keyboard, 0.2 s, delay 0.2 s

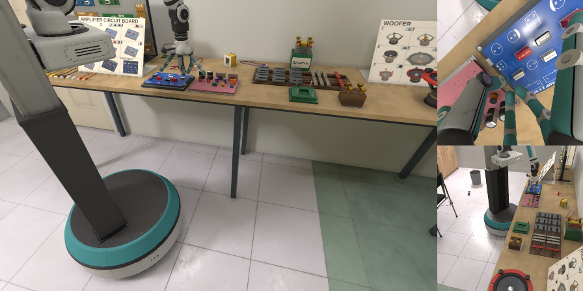R -172 391 1073, -1 100 0, 24 0 97, 17, tips 0 -16 147, 110 -36 132, 10 13 147, -10 13 147, -111 -36 130. Base. Camera 1239, 0 63 78, 100 1 0

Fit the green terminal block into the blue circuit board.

> d46 s15
